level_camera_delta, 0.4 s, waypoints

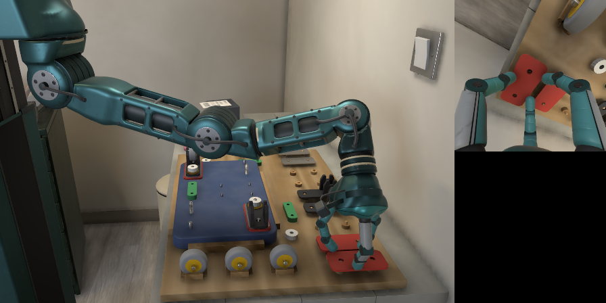R 226 466 606, 0 100 0, -6 0 100, 50, tips 0 -36 153, 27 16 152, -28 16 152. Base. Camera 1323, -1 40 92, 100 1 0

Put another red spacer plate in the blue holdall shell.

R500401500500500500486t500506499i497498499m504498499
